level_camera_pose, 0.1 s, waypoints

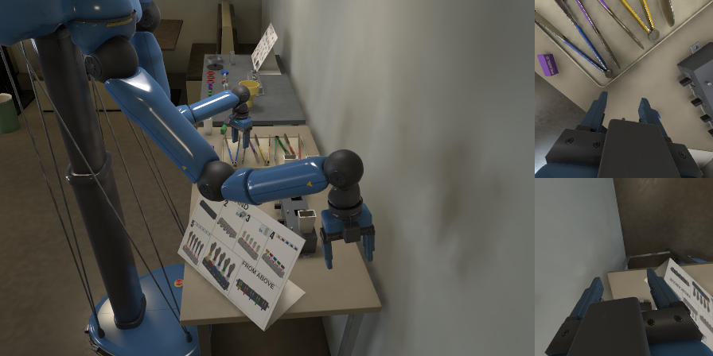R 203 616 570, 19 98 -10, -98 18 -12, 79. L -85 834 1426, -1 100 -1, 72 0 -69, 57. Base. Camera 992, 2 58 81, 100 -4 0
R551654393519598490402518488079 L479708606499600499572500431057 B500500500

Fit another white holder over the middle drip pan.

L472709618498600500580501440057
